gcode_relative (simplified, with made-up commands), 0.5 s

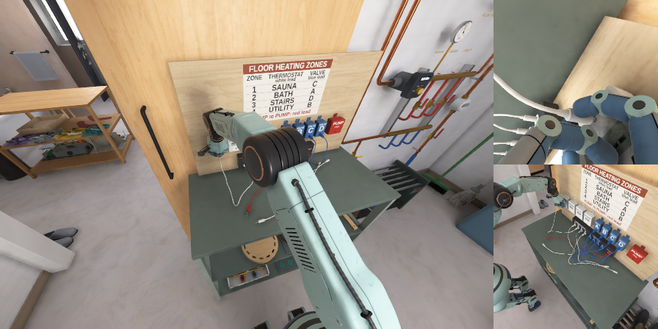R 706 138 176, 36 0 -93, 93 0 36, 18, tips 0 28 101, 10 0 132, -12 0 132. Base. Camera 52 186 685, 72 -21 -66, -29 -96 0

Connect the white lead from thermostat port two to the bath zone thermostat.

G91 G1 X3.5 Y-0.2 Z1.1 A0.0 B0.0 C0.0 S3.2
